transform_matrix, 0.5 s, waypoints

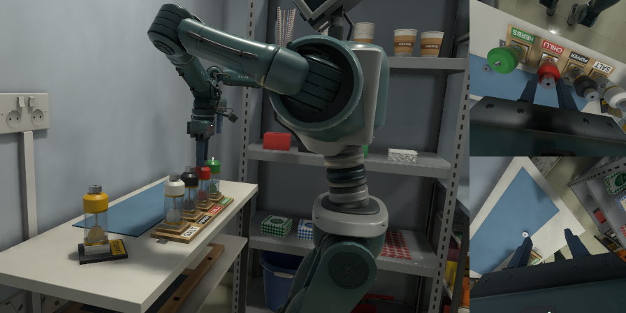R 474 -366 207, -1 0 -100, -49 -87 0, 65. L 380 -41 155, 1 0 -100, -13 99 0, 36. Base. Camera -21 978 369, 28 -94 -18, -96 -29 5
right matrix: 0.872 -0.490 -0.005 0.474 -0.490 -0.872 0.004 -0.366 -0.006 -0.001 -1.000 0.207; gripper: 0.065
left matrix: -0.991 -0.134 0.007 0.380 -0.134 0.991 0.002 -0.041 -0.007 0.001 -1.000 0.155; gripper: 0.036
base: 0.000 0.000 0.000

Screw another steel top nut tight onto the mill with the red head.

right matrix: 0.875 -0.483 -0.004 0.473 -0.483 -0.875 0.001 -0.367 -0.004 0.001 -1.000 0.207
left matrix: -0.497 -0.868 0.009 0.380 -0.868 0.497 0.003 -0.042 -0.007 -0.007 -1.000 0.156
